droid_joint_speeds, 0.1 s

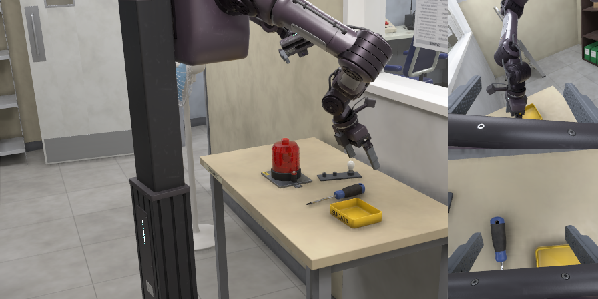R joints 42 52 -82 106 -38 -53 -58, 450 -193 919, 43 -5 -90, -13 -99 0, 110. L joints 92 51 -120 98 -1 65 -139, 421 38 1210, -41 -90 -17, -82 44 -36, 110. Torso joints 920. Base. Camera -651 -1378 1476, 45 84 -31, 87 -49 -5

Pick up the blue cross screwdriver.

[-0.10, -0.34, -0.11, -0.07, 0.10, -0.22, 0.03, 0.00, 0.00, 0.00, 0.00, 0.00, 0.00, 0.00, 0.00, 0.00, 0.000, 0.000, 0.000, 0.00]
